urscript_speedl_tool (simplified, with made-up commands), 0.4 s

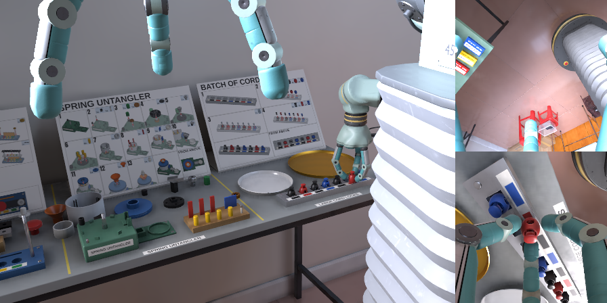R 329 509 1154, 0 100 0, -54 0 -84, 26, tips 0 -21 147, 19 11 147, -18 11 147. L -49 56 316, 0 100 0, -15 0 99, 142, tips 0 82 147, 71 -41 147, -71 -41 147. Base. Camera 553, -2 34 94, 100 5 0

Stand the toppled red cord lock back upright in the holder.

right: speedl(in_tool([0.000, 0.000, 0.000, 0.00, 0.00, 0.00]), a=5)
right: rq_move(228)
right: set_thumb([0.000, 0.016, 0.000])
right: set_index([-0.009, -0.005, 0.000])
right: set_middle([0.010, -0.006, 0.000])
left: speedl(in_tool([0.000, 0.000, 0.000, 0.00, 0.00, 0.00]), a=5)
left: rq_move(0)
left: set_thumb([0.000, 0.000, 0.000])
left: set_index([0.000, 0.000, 0.000])
left: set_middle([0.000, 0.000, 0.000])
set_base([0.000, 0.000, 0.000])
